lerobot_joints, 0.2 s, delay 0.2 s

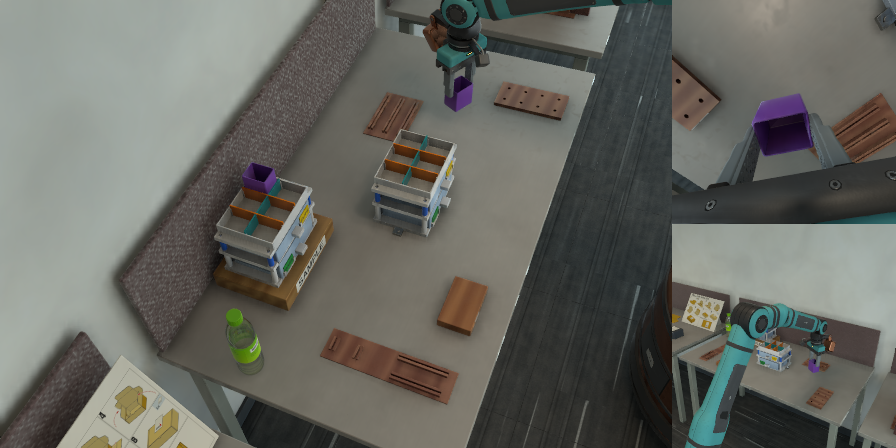R joints -15 25 89 0 66 23, 852 206 746, 0 0 -100, 14 99 0, 52. Camera 94 1246 1860, 48 -39 -78, -70 -71 -8
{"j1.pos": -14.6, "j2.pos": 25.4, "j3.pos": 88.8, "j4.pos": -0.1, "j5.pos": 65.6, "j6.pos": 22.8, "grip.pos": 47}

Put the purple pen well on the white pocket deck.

{"j1.pos": -19.2, "j2.pos": 24.4, "j3.pos": 84.3, "j4.pos": -0.2, "j5.pos": 71.2, "j6.pos": 44.9, "grip.pos": 42}
